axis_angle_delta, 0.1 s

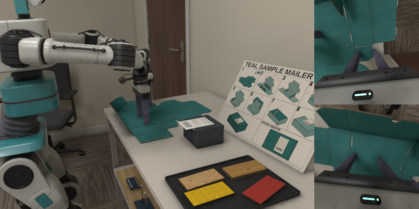R 481 -62 15, 0 0 -100, 2 100 0, 84. L 578 141 14, 0 -6 -100, 2 100 -6, 51. Base. Camera 146 -1130 462, 34 88 -33, 93 -37 -5

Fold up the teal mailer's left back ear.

right position: -0.1 -0.1 -1.4; rotation: 0.31 0.59 0.75 0.6; gripper: 8.4
left position: 0.0 -0.8 0.3; rotation: -0.97 0.10 -0.23 1.0; gripper: 5.0
base: 0.0 0.0 0.0
